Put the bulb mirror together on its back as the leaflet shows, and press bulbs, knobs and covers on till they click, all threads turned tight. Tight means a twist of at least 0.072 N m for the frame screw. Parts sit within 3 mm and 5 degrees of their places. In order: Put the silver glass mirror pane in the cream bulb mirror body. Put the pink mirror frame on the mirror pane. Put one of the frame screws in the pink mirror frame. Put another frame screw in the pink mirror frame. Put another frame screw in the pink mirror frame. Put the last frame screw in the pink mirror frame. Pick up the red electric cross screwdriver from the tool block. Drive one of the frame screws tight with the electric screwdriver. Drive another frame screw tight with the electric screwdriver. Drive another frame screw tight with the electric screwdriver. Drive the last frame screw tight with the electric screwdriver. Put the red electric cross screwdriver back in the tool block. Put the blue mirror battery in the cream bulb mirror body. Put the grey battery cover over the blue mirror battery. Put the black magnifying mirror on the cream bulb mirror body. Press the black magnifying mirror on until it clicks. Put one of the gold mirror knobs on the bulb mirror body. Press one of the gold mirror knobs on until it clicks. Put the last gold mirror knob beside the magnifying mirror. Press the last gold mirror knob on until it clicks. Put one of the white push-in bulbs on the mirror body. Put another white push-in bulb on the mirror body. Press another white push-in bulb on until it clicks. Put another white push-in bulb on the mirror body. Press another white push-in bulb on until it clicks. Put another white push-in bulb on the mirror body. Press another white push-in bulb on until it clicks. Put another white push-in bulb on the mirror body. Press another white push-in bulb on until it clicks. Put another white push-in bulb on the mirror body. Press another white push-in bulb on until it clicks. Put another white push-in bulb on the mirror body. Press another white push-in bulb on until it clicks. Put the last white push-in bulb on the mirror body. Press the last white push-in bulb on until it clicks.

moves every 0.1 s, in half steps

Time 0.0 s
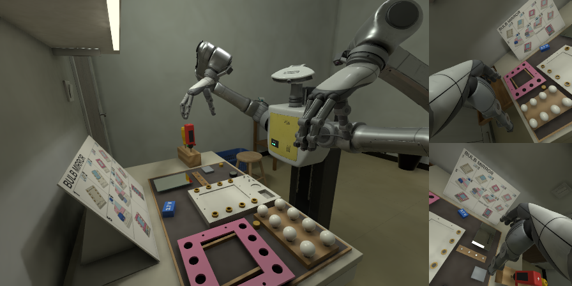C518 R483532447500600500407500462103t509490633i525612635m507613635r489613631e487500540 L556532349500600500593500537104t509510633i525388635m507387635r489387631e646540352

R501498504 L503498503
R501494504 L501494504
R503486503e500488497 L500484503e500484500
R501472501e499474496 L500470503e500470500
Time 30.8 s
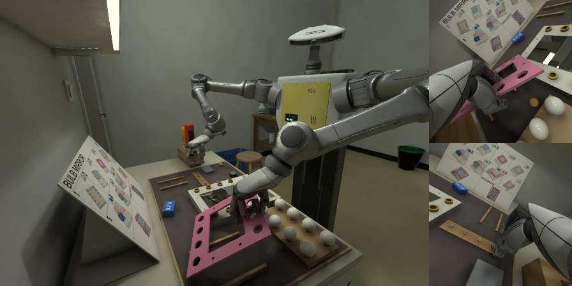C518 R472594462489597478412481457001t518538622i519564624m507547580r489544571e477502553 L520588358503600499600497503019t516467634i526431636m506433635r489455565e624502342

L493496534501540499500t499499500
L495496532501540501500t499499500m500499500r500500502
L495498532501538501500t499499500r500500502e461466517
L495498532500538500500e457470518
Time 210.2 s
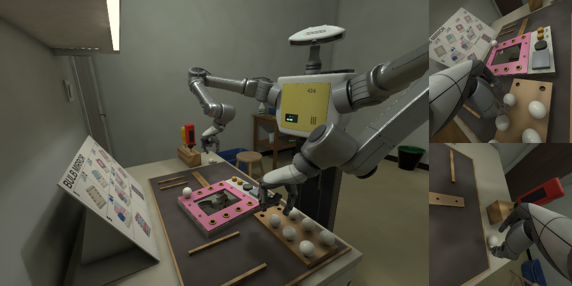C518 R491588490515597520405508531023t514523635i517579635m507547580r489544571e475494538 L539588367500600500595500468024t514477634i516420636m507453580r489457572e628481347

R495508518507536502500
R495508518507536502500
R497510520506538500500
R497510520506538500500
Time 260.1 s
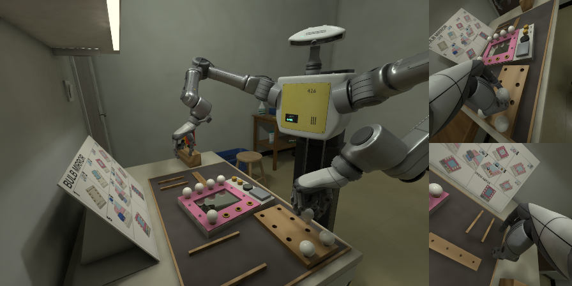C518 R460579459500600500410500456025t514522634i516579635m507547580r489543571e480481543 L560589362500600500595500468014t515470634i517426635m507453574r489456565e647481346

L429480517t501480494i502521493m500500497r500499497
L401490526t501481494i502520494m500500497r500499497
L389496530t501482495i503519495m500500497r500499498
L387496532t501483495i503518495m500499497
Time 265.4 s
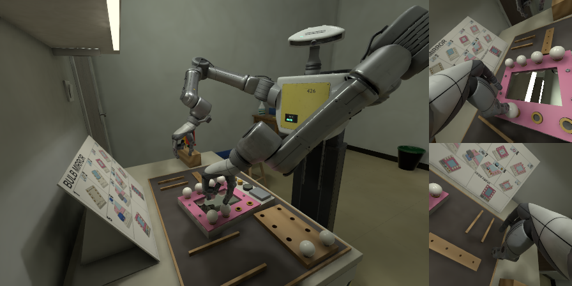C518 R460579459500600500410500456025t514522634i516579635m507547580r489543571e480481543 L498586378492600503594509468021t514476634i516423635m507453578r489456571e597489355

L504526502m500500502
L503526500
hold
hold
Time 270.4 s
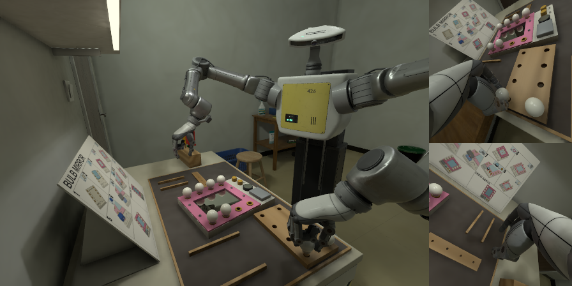C518 R460579458500600500410500456025t514522634i516579635m507547580r489543571e480481543 L551594342500600500595500468013t515470634i517427635m507453575r489456567e641492343

L498456504t502478493i503522493m500500497r500500497e504482504
L490458515t502479493i503521493m500500497r500500497e500488503
L476468530t501480494i502521494m500500497r500499497e481488504
L456480555t502480494i502520494m500500497r500499497e453486506
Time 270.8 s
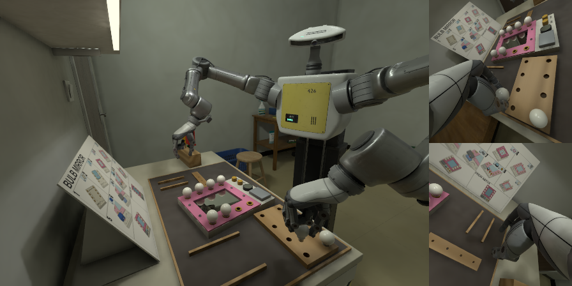C518 R460579458500600500410500456025t514522634i516579635m507547580r489543571e480481543 L548587345500600500595500468013t515470634i517427635m507453572r489456564e642488344

L438488574t502479494m500500497r500499497e429484509
L426494585t502480494m500499497r500499498e418486511
L425496587t501481494i502519494e413486516
L429498585t502482495i502518495r499498499e413492518
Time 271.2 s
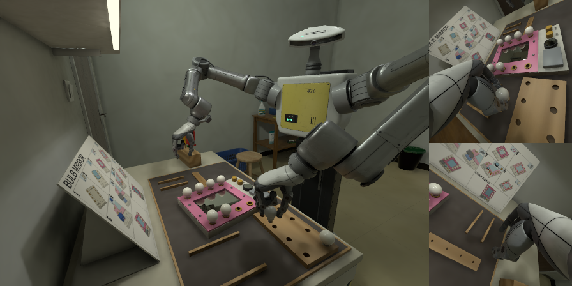C518 R460579459500600500410500456025t514522634i516579635m507547580r489543571e480481543 L532586363500600500595500468014t515470634i516427635m507452568r489454561e626484347

L429498585t501482495m500499499
L431500584t502482495
L434502581t502482495
L448508565t501483495
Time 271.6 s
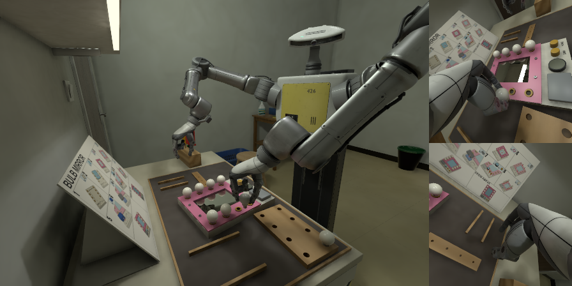C518 R460579459500600500410500456025t514522634i516579635m507547580r489543571e480481543 L518587380501600500595500467014t515470634i516427635m507451567r488453560e608481353

L466512543t501483495i502517495
L485508519t501483495
Lt501483495
Lt501483495
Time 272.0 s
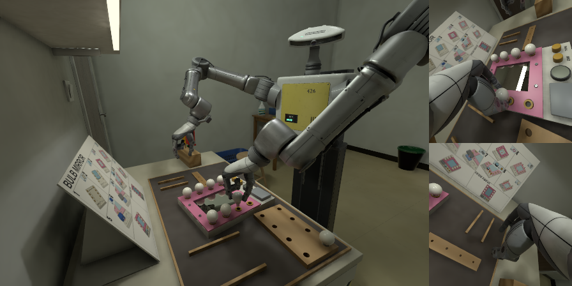C518 R460579459500600500410500456025t514522634i516579635m507547580r489543571e480481543 L514588384500600500595500468015t515470634i516427635m507451567r488453560e602482355

L503498500t501483495
Lt501483495
L503504500t501483495
L504508499t501483495
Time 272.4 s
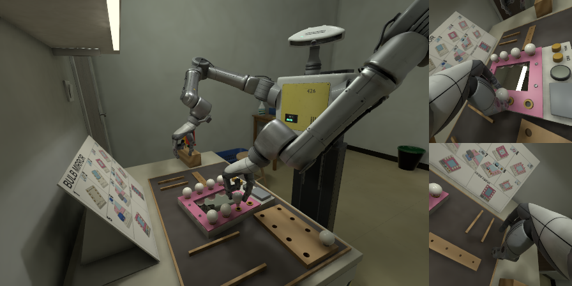C518 R460579459500600500410500456025t514522634i516579635m507547580r489543571e480481543 L514589384500600500595500468015t515470634i516427635m507451567r488453560e602483355

L506510497t501483495
L504510499t501482495
L503510500t501482495
L503510500t501482495
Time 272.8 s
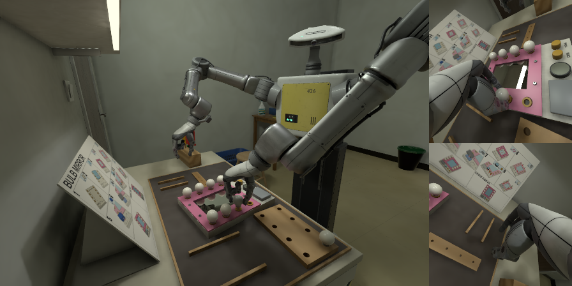C518 R460579459500600500410500456025t514522634i516579635m507547580r489543571e480481543 L515591383500600500595500468015t515470634i516427635m507451567r488453560e602485354

L503510500t501483495
L503508500t501483495
L503504500t501483495
Lt501483495
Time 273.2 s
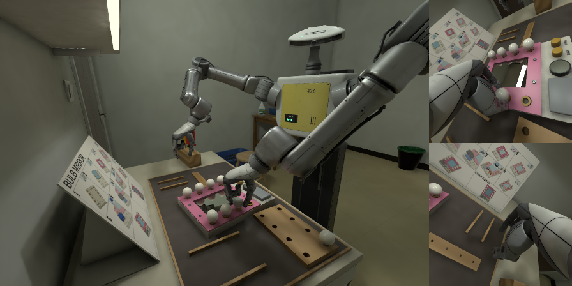C518 R460579459500600500410500456025t514522634i516579635m507547580r489543571e480481543 L515593383500600500595500468015t515470634i516427635m507451567r488453560e602487353

Lt501482495i503518495
Lt500482495
Lt500489497i502511497
Lt500498500i500502500
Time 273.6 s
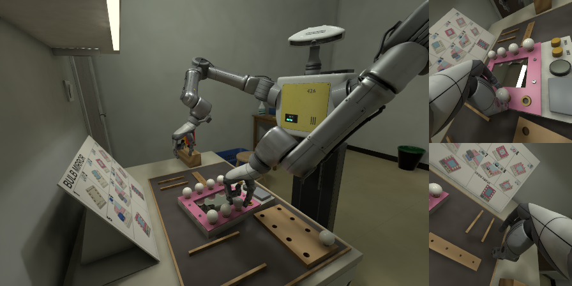C518 R460579459500600500410500456025t514522634i516579635m507547580r489543571e480481543 L515593383500600500595500468015t515470634i516427635m507451567r488453560e602487353

Lt500501500i500499500
hold
Lt500500499i500499500
Lt500501500
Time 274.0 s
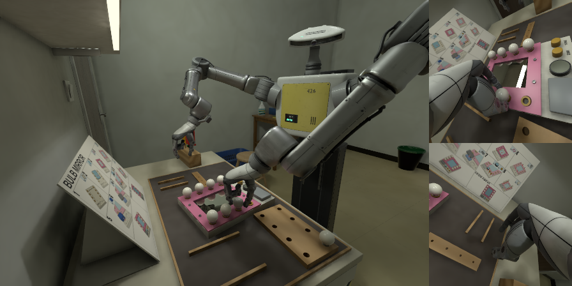C518 R460579459500600500410500456025t514522634i516579635m507547580r489543571e480481543 L515593383500600500595500468018t515472634i516425635m507451567r488453560e602487353

Lt500502500i500498500
hold
L501488501i500499500
L501462501t500501500m500501505r500502504
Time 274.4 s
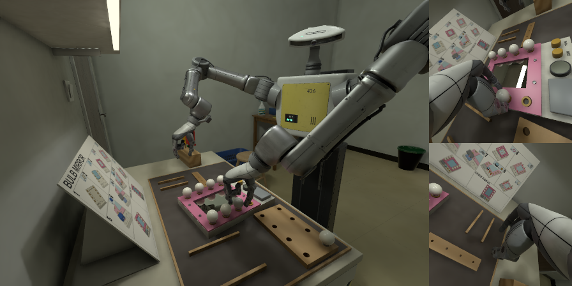C518 R460579459500600500410500456025t514522634i516579635m507547580r489543571e480481543 L514592383500600500595500468020t515474634i516423635m507451568r488453560e602486354

L494448503500500503500t500501500i500501500m500501506r500501505
L474460513502500511500m500500506r500501506
L463486516505500517500t500501500m500500506r501501506
L476508509i500499500m500500502
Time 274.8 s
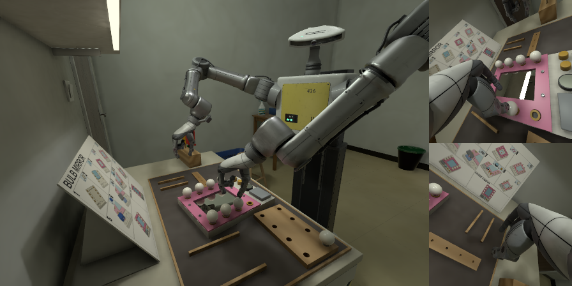C518 R460579459500600500410500456025t514522634i516579635m507547580r489543571e480481543 L509585386492600502594508468021t514475634i516424635m507452576r489455568e603485353

L493518501m500500502r501502504
L501520501m500500502
L504526502
Lt500501501m499500502
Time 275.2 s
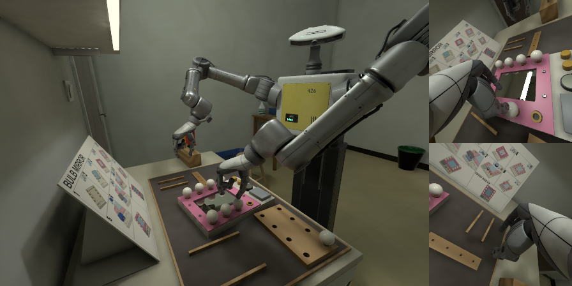C518 R461579459500600500410500456025t514522634i516579635m507547580r489543571e480481543 L509586385492600502594508468021t514475633i516423635m507452578r490457571e602487353

L501524501i500501500m499500502
hold
hold
L503500500t500502501i500499500m500500501
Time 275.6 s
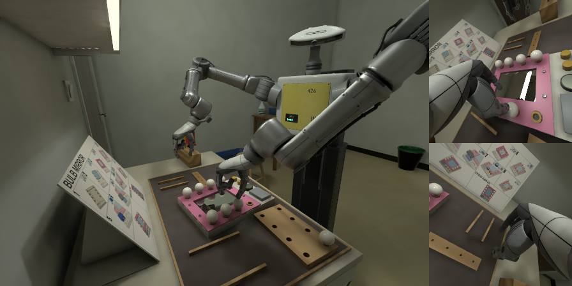C518 R460579459500600500410500456025t514522634i516579635m507547580r489543571e480481543 L508586386493600501594507468022t514476634i516423635m506453579r490457571e601487354

L506478497
L523474487t499503501
L548482475t500501500
L575494460500500500500
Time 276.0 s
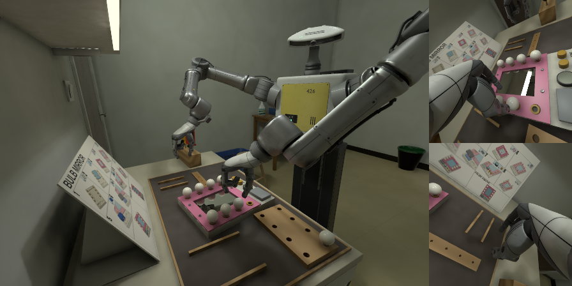C518 R460579459500600500410500456025t514522634i516579635m507547580r489543571e480481543 L514583382492600502594508468025t514478635i516421635m506453580r490457571e608484352

L591498448500500497500t500499499
L597498440499500496500r500500501
L597500440500502494500
L595500441500502494500
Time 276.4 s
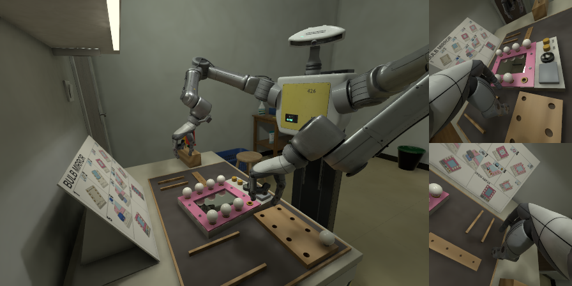C518 R460579459500600500410500456025t514522634i516579635m507547580r489543571e480481543 L534583370494600502594506467024t514477634i516421635m506453580r490457571e626483347

L598500441499500493500
L598498441e586500496
L597500442497500494500e588506497
L595506441499500493500e584516499
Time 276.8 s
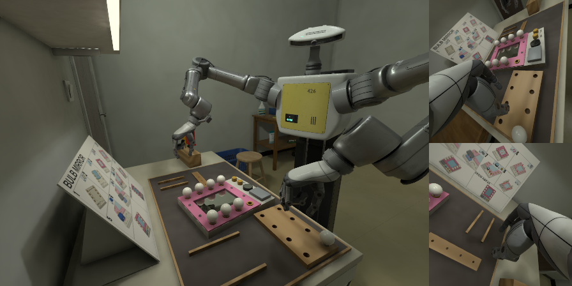C518 R460579459500600500410500456025t514522634i516579635m507547580r489543571e480481543 L551583359496600500595503468024t514477634i516421635m506453580r490457572e646484345

L591510442499500493500e579524500
L569520457e558534498
L542526475e531534495
L517520489e507522496
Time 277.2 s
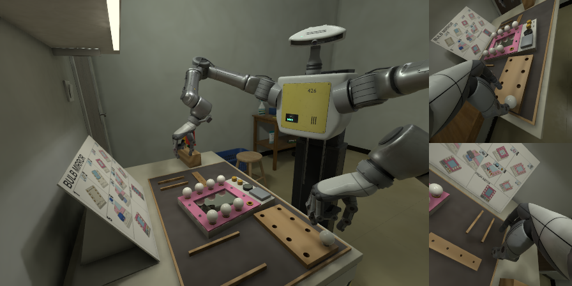C518 R460579458500600500410500456025t514522634i516579635m507547580r489543571e480481543 L566587350499600500595501468024t514477634i516421635m506453580r490457572e660489345

L506506497e497510497
Le496502498
hold
L501502501
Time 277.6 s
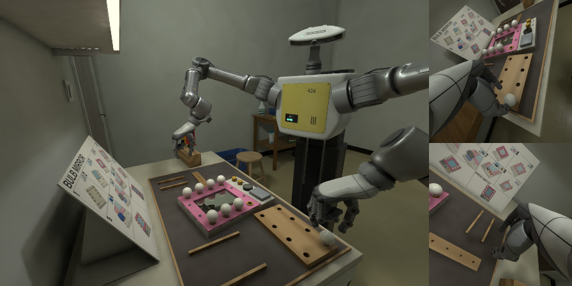C518 R460579458500600500410500456025t514522634i516579635m507547580r489543571e480481543 L566588349500600500595500468024t514477634i516421635m506453580r490457572e661490345

L500522503
L501542504
L503544503
L503532503
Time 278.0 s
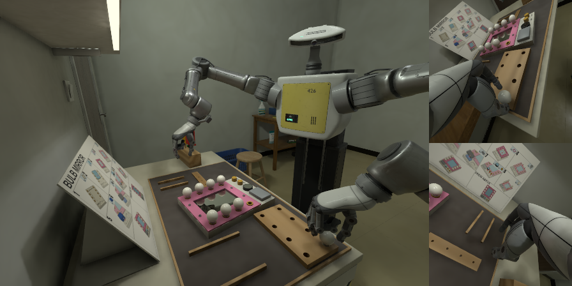C518 R460579458500600500410500456025t514522634i516579635m507547580r489543571e480481543 L566596350500600500595500468024t514477634i516421635m506453580r490457572e659495344

L500514503
L500502503
hold
Lt500499500i500501500
Lt501496500i500505500
